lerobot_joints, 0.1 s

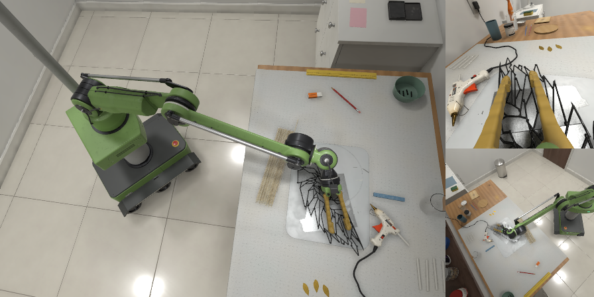R joints 56 75 101 -60 63 -105, 520 -1066 44, -39 -81 -44, -90 43 1, 43. Torso joints 49. Camera 197 -999 1135, 15 38 -91, 80 -59 -11
{"j1.pos": 56.2, "j2.pos": 74.9, "j3.pos": 101.3, "j4.pos": -59.5, "j5.pos": 62.5, "j6.pos": -104.9, "grip.pos": 45, "t1.pos": 49.0}

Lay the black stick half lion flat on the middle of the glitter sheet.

{"j1.pos": 56.5, "j2.pos": 75.7, "j3.pos": 100.8, "j4.pos": -56.6, "j5.pos": 62.7, "j6.pos": -106.5, "grip.pos": 35, "t1.pos": 49.1}
